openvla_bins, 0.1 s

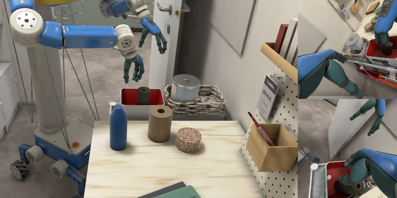R -75 -85 1194, -19 87 45, 61 -25 75, 35, tips 15 22 125, 21 72 126, 4 72 126. L 11 -238 1320, -6 85 52, -86 -31 41, 96, tips 15 12 123, 21 -106 124, 4 -106 125. Base. Camera 1420, 6 -85 -52

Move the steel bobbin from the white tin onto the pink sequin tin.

128 128 128 128 128 128 92 128 128 128 128 128 128 128 128 128 128 134 132 128 128 128 255 128 128 128 128 128 128 128 128 128 128 128 128
